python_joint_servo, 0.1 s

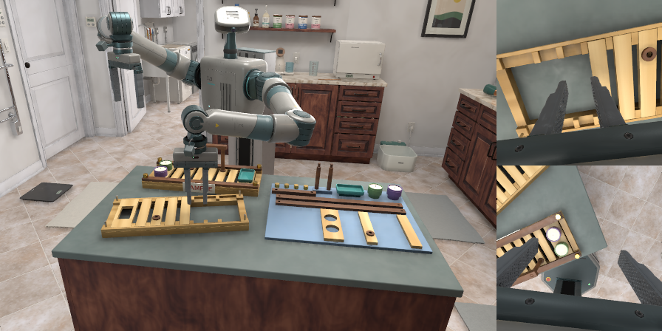R joints 119 12 -95 80 -63 96 -112, 603 2 318, 0 0 -100, 0 -100 0, 128. L joints 80 52 -71 89 83 -100 79, 652 393 82, 1 0 -100, 69 -72 1, 37. Torso joints 660. Base. Camera 1325 1126 636, -72 -57 -40, -63 78 2
right.servo_j([2.074, 0.211, -1.659, 1.390, -1.092, 1.678, -1.958])
right.gripper.move(0.128)
left.servo_j([1.393, 0.906, -1.240, 1.557, 1.447, -1.747, 1.384])
left.gripper.move(0.037)
torso.move(0.660)
base.move(0.000, 0.000, 0.000)

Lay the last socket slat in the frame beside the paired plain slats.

right.servo_j([2.078, 0.210, -1.658, 1.383, -1.089, 1.684, -1.962])
left.servo_j([1.393, 1.063, -1.241, 1.630, 1.494, -1.748, 1.284])
torso.move(0.656)
